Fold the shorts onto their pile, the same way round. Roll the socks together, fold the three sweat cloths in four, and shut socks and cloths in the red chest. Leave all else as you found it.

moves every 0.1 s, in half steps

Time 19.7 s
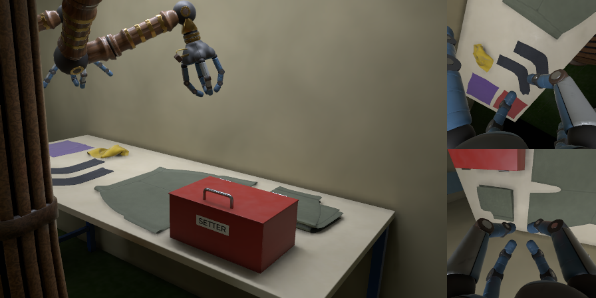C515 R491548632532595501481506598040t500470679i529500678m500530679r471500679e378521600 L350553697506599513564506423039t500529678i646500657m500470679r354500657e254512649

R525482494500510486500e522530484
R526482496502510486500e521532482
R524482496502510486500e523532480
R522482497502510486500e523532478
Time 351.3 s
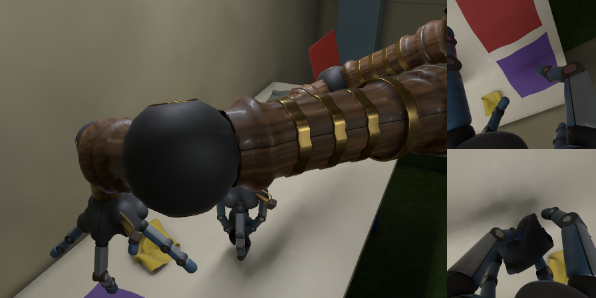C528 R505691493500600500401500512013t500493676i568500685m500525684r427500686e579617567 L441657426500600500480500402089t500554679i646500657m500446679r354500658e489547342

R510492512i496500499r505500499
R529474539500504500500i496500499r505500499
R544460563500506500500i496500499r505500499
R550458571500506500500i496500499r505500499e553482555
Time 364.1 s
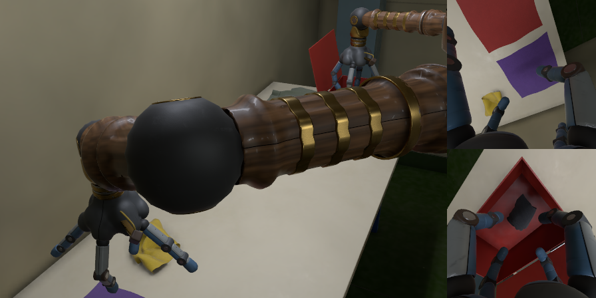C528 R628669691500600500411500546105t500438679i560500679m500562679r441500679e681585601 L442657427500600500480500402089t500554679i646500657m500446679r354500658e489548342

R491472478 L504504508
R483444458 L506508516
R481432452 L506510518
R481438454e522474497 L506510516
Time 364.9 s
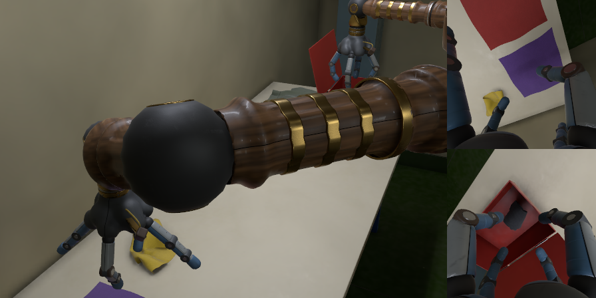C528 R623655682500600500411500546105t500438679i560500679m500562679r441500679e689580599 L443660432500600500480499402089t500554679i646500657m500446679r354500658e487550345

hold
hold
R502494496 L500500494
R502494496 L498500492
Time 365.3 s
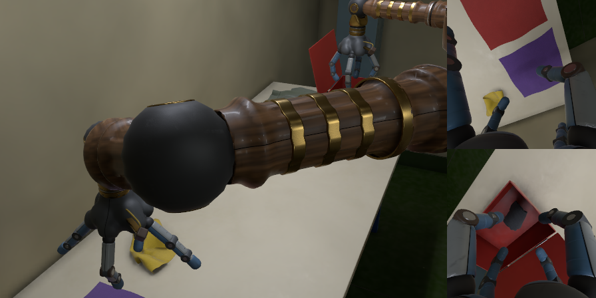C528 R624655681500600500411500546105t500438679i560500679m500562679r441500679e689580599 L443660432500600500480500402089t500554679i646500657m500446679r354500658e487550345

hold
hold
L502500498
hold
R498496490t500503500i535500502m500497500r465500502 L502500500t500497500m500503500
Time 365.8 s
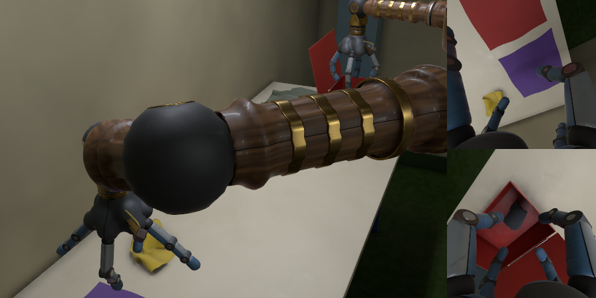C528 R624655681500600500411500546105t500438679i560500679m500562679r441500679e689580599 L443660431500600500480500402089t500554679i646500657m500446679r354500658e487550345

R477494461500496500500t500509500i586500479m500492500r413500478 L502504510502498500500t500495500m500505500
R456490429500492500500t500513500m500488500r419500477 L503510520502496500500t500495500m500505500
R448488413500490500500t500513500m500488500e514504492 L503514524500496500500t500495500m500505500e489508534
R446488413500490500500t500513500m500488500e508502496 L503514526500496500500t500495500m500505500
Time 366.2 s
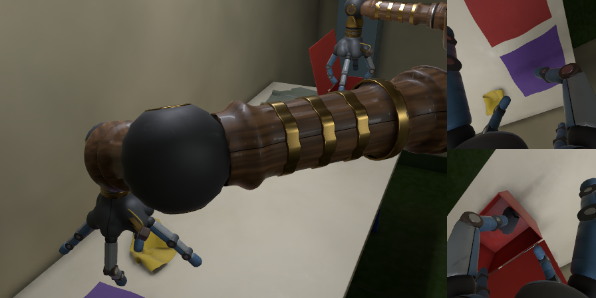C528 R616654669500600501409500542082t500450679i642500661m500552679r359500661e693581597 L443662435500600500482500402079t500549679i646500657m500450679r354500658e486551348

R446488415498490500500t500513500m500488500e504506496 L503510528500496500500t500497499i499500501m500504499
R446490413498490500500t500513500m500488500e496508500 L503510528500496500500t500490497i495500504m500514496r503500502
R448490411498490500500t500506500m500488500e492506502 L503512528500496502500t500498499i499500500m500503499r501500500
R446490411498490500500t500506500m500495500e488506504 L505514526500494502500t500493498i496500503m500511497r502500502
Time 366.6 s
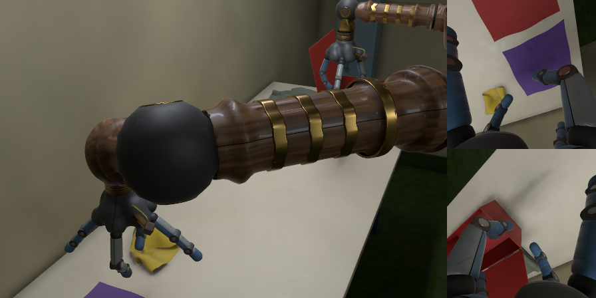C528 R604652650501600501406500535054t500464679i645500658m500538679r355500658e694582596 L443665442500600500486500401061t500541677i643500660m500460677r357500660e483553354

R446488413498490502500m500495500e484506506 L505512526t500504502i503500497m500495502r497500498
R446490413498488502500t500504498m500496498e478508509 L503512526502496500500i503500498
R446496417498482500500t500509496i496500504m500488495r504500504e472508511 L503510524502494500500
R446502421498478500500t500502499i500500499m500498499r499500500e466508513 L503510522500494500500
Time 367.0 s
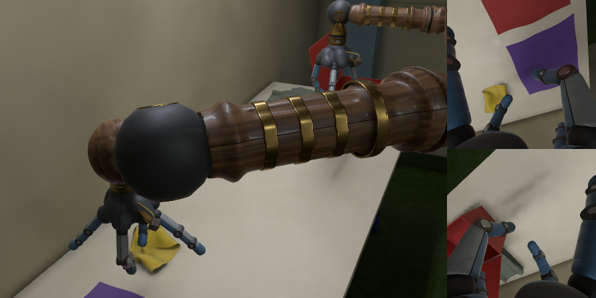C528 R592650632500600501403500525042t500470678i645500658m500532677r355500658e691584597 L444668448500600500489500401068t500544679i646500657m500456678r355500658e482556359

R446504423498476500500t500505499i497500502m500494498r503500503e462506515 L503508522500496500500
R446506423498474500500t500506497i494500505m500491496r506500505 L505508524500496500500
R448506423498474500500t500496502i503500498m500503503r499500499 L503508522500496500500
R448506423498474500500m500506503 L503510522500496500500
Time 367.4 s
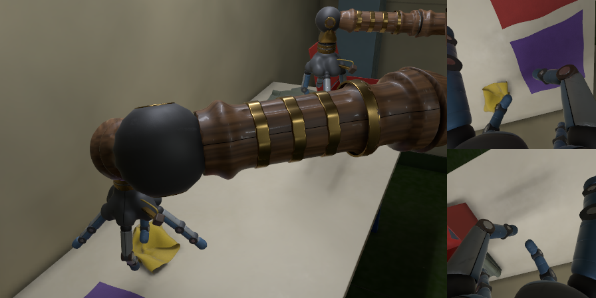C528 R580652616500600501400500507029t500475675i641500662m500524675r361500664e683585600 L444670454500600500493500400069t500545679i646500657m500456679r355500659e480558364

R446504423498474500500r492500493e448504517 L503510522502494502500
R446504423500476500500r495500496 L503508522502494502500
R448504423500476502500 L503508522500496500500
R448506423498474502500 L503508522500496500500
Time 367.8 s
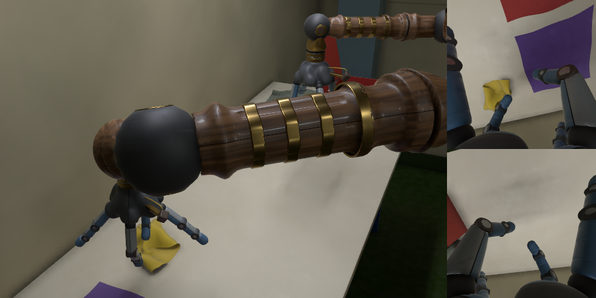C528 R568653599500600501401500487045t500468679i646500658m500532678r354500658e672587603 L444672459500600500497500400069t500545679i646500657m500456679r355500659e479561369

R448506425498474500500 L503508522500496500500
R448506425500476500500e428504512 L503508522500494500500
R448506425500476500500e426502510 L503508522
R448506423498476500500e426504508 L503508522502496502500
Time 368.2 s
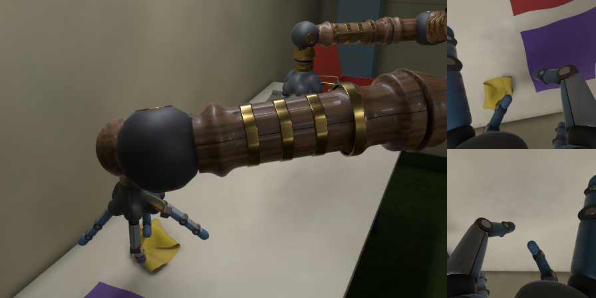C528 R556655583500600501405501468045t500468679i646500658m500532678r354500657e658588606 L445675465501600500501500400069t500545679i646500657m500456679r355500659e478563374

R446504423498474502500 L503508522502494502500
R446504423500474502500 L503508522500494500500
R448506423500476502500 L503508522500496500500e497508532
R452506429500478500500 L505508522500496500500
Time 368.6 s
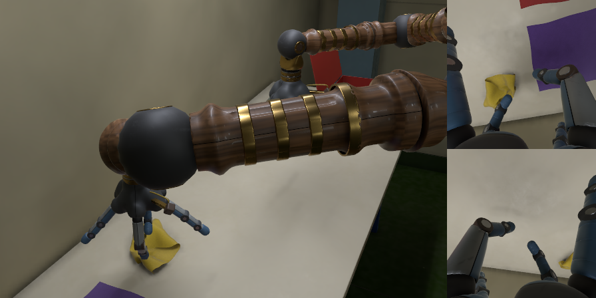C528 R544657566500600500413500451045t500468679i646500658m500532678r354500657e640590606 L445677470500600500505500400069t500545679i646500657m500456679r355500659e478564379

R471502457500486500500 L502504512
hold
hold
hold
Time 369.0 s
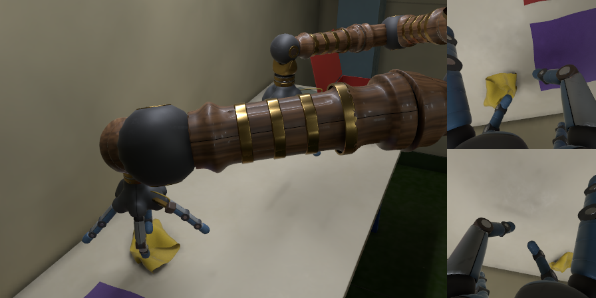C528 R540657561500600501416501445045t500468679i646500658m500532678r354500657e634590605 L445678472500600500506500400069t500545679i646500657m500456679r355500659e477565381

hold
hold
R500502500 L500500500
R500502502 L500498502
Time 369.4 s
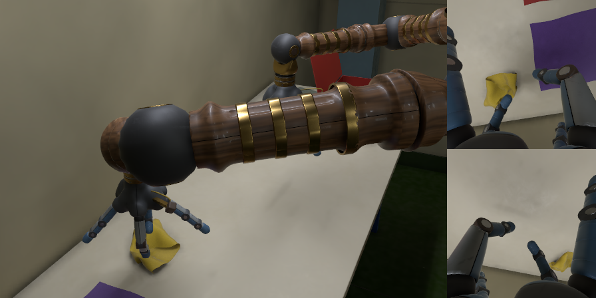C528 R540657561500600500416500445045t500468679i646500658m500532678r354500657e634590605 L445678472500600500506500400069t500545679i646500657m500456679r355500659e477565381

hold
hold
hold
L500524510500514502500t500495500m500504500
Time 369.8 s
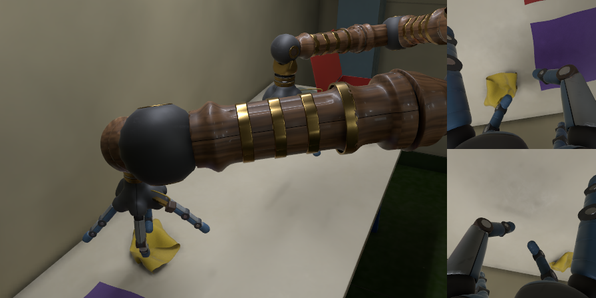C528 R540658561500600500416500445045t500468679i646500658m500532678r354500657e635591605 L445677472500600500506500400069t500545679i646500657m500456679r355500659e477565382

L499548522500526500500t500490500m500509500
L499556526500530500500t500488500m500511500e503546544
L499554526502532502500t500497499i499500501m500504499r499500499e503540544
L499554526502532502500t500491496i496500504m500514495r502500501e505540544
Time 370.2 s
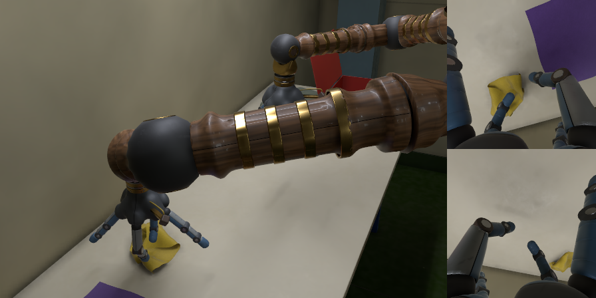C528 R540658562500600500416500445045t500468679i646500658m500532678r354500657e635590605 L444689478500600500483500401050t500534679i646500657m500465679r355500659e478573389

L499554528500532502500t500498500i499500500m500503500r499500499e507542550
L499554526500530502500t500495499i499500500m500507498r499500499e509544550
L499552524500528502500t500490496i498500502m500513494r500500499e511542548
L500540514502518502500t500501501i504500496m500499501r496500496
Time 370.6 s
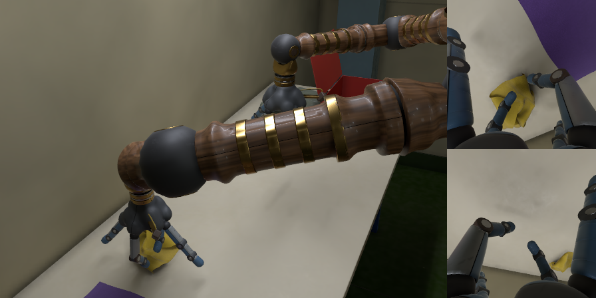C528 R540658561500600500416500445045t500468679i646500658m500532678r354500657e635590605 L443701484500600499461500408036t500528677i640500663m500473676r359500662e480582399

L500526502t500496498i503500497m500506498r498500498
L500520496t500507504i506500495m500491505r493500494
L502518498i505500496r495500496
L502520498500500500500i505500496r495500496
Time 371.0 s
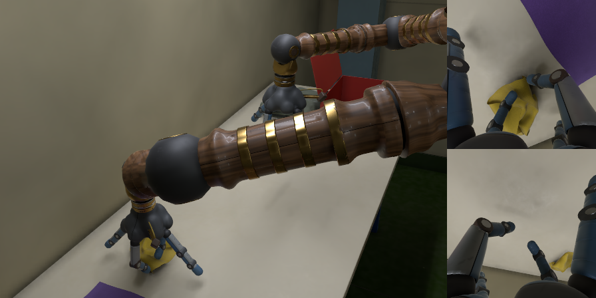C528 R540658561500600500416500445045t500468679i646500658m500532678r354500657e635590605 L443707485500600500458500409039t500530678i642500661m500471677r357500660e481586400

L502518498i504500497r497500497
L502510498
Lr498500498
Lr496500497
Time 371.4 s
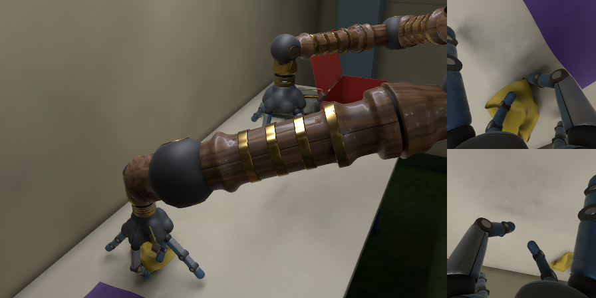C528 R540658562500600500416500445045t500468679i646500658m500532678r354500657e635590605 L443710485500600500458500409043t500532679i645500658m500469678r357500660e481588401

hold
Lr498500498
hold
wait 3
Lt500494500m500504501
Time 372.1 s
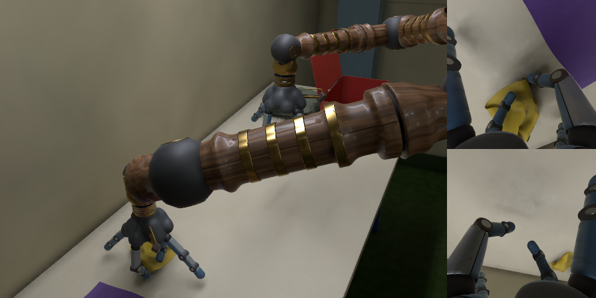C528 R540658561500600500416500445045t500468679i646500658m500532678r354500657e635590605 L443710485500600500458500409043t500532679i646500658m500469678r354500658e481588401

L502496500
Lt500494500m500505500
Lt500494500m500506500
Lt500494500m500506500
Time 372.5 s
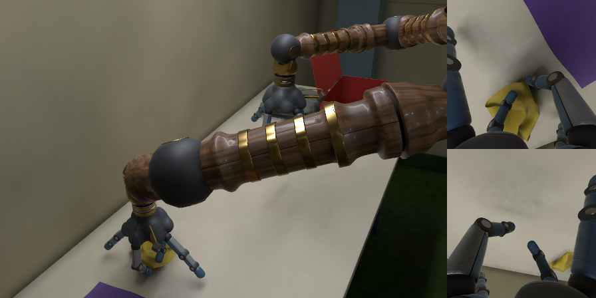C528 R540658561500600500416500445045t500468679i646500658m500532678r354500657e635590605 L443710485500600500458500409032t500525679i646500658m500473679r354500658e481588401

Lt500494500m500506500
Lt500494499m500506499
Lt500494499m500506499
Lt500495500m500506500
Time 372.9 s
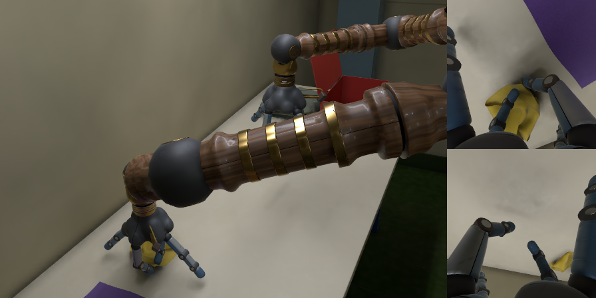C528 R540658561500600500416500445045t500468679i646500658m500532678r354500657e635590605 L443710485500600500458500409017t500517679i646500658m500480679r354500658e481588401

Lt500496500m500505500
Lt500496500m500505500
Lt500495500m500506500
Lt500495500m500506500
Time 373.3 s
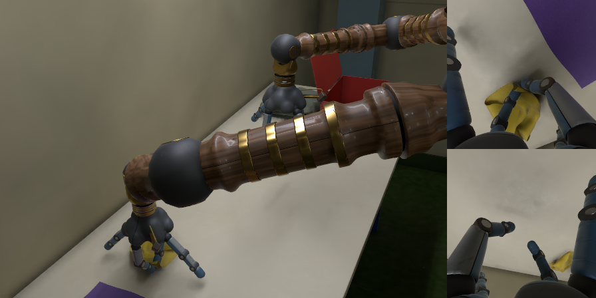C528 R540658561500600500416500445045t500468679i646500658m500532678r354500657e635590605 L443710485500600500458500409006t500512679i646500658m500486679r354500658e481588401

Lt500495500m500506499
Lt500495500m500507499
Lt500494500m500508501
Lt500493500
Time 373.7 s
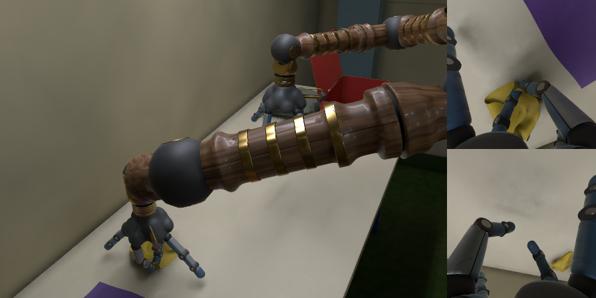C528 R540658561500600500416500445045t500468679i646500658m500532678r354500657e635590605 L443709485500600500458500409001t500509681i646500658m500489682r354500658e481588401

Lt500490496i499500501m500511494r501500501
L504504498t500481489i494500505m499525485r506500505
Lt500473483i492500506m499538476r507500506
Lt500472483i492500506m499541474r508500506
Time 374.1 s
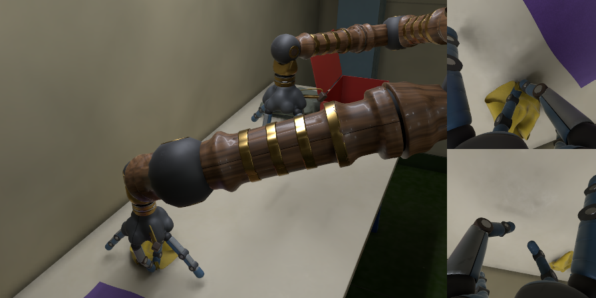C528 R540658561500600500416500445045t500468679i646500658m500532678r354500657e635590605 L443709485500600500458500409000t500508682i641500661m501490683r358500661e481587401

Li492500506r508500506
L504504500t500471482i492500506m499539473r508500506
Li492500505r508500505
L504504500i492500505r508500505
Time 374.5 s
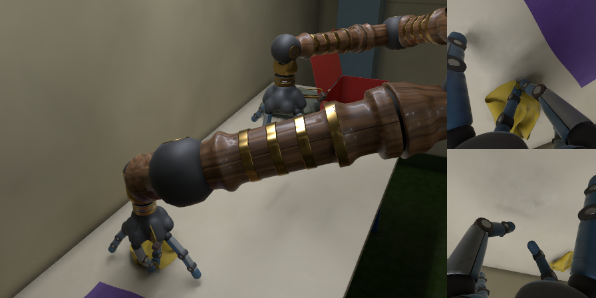C528 R540658561500600500416500445045t500468679i646500658m500532678r354500657e635590605 L443709485500600500458500409000t500509683i632500668m501491683r367500668e481588401

L504504500i492500505r508500505
Li492500505r508500505
L504504500i491500505r509500505
Li491500504r508500504
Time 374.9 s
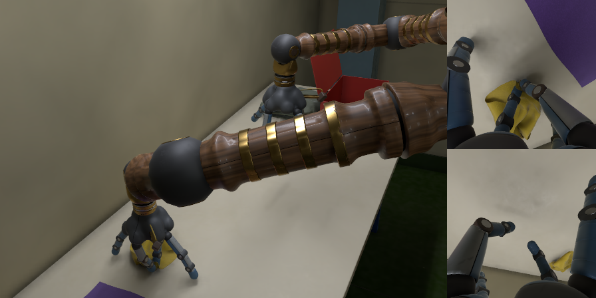C528 R540658561500600500416500445045t500468679i646500658m500532678r354500657e635590605 L444709485500600500458500409000t500509683i622500674m501491683r377500674e481588401

L504504500i493500503
L504504502r505500502
hold
hold
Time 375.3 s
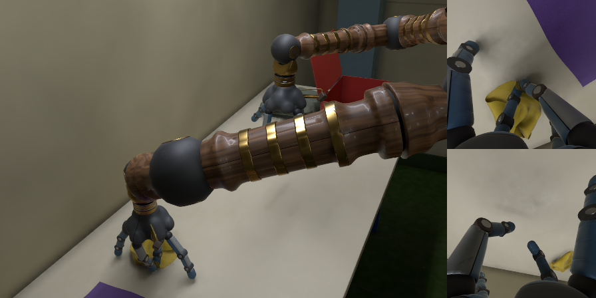C528 R540658561500600500416500445045t500468679i646500658m500532678r354500657e635590605 L444709486500600500458500409000t500509683i616500677m501491683r384500677e481588402

hold
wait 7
L506494498
L506484498e498488502
L504476496e496484502
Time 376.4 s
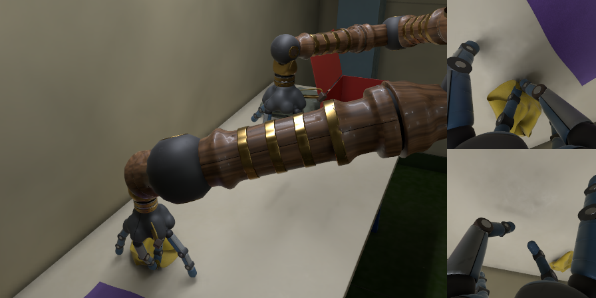C528 R540658561500600500416500445045t500468679i646500658m500532678r354500657e635590605 L444707486500600500458500409000t500509683i616500677m501491683r384500677e481586401

L506474496e496486500
L506476496
L504474496
L508462496
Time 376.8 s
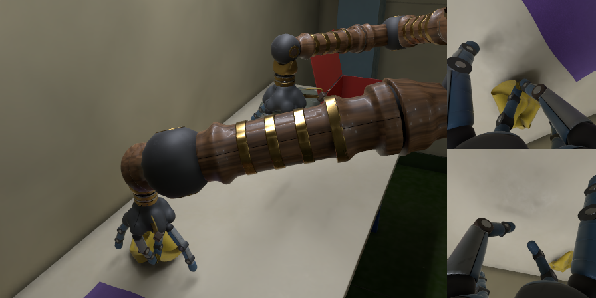C528 R540658561500600500416500445045t500468679i646500658m500532678r354500657e635590605 L445701485500600500458500409000t500509683i616500677m501491683r384500677e480582399

L514452498
L514446496
L512446496e494468494
L512448496e494466498
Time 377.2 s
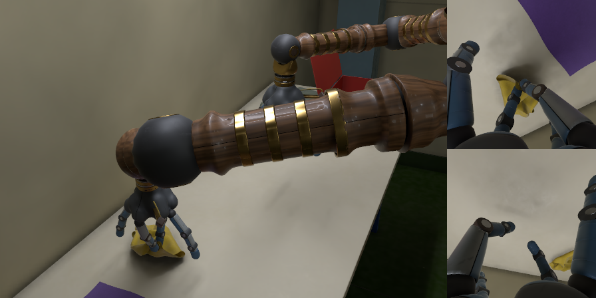C528 R540658561500600500416500445045t500468679i646500658m500532678r354500657e635591605 L448690485499600500458500409000t500509683i616500677m501491683r384500677e478575395

L512450498
L508470498
L504490498
hold
